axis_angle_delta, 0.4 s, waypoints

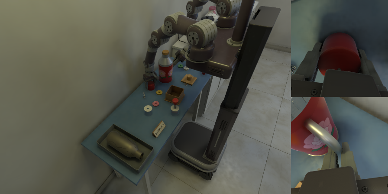R 396 -176 97, 50 49 -71, 70 -71 0, 11. L 453 70 26, 0 -1 -100, -47 -88 0, 62. Base. Camera -191 932 982, 45 -55 -71, -82 -57 -8

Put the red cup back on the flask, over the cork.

right position: 0.0 0.0 0.0; rotation: -0.32 -0.87 -0.38 0.3; gripper: 0.0
left position: 0.0 0.0 2.0; gripper: 5.9
base: 0.0 0.0 0.0
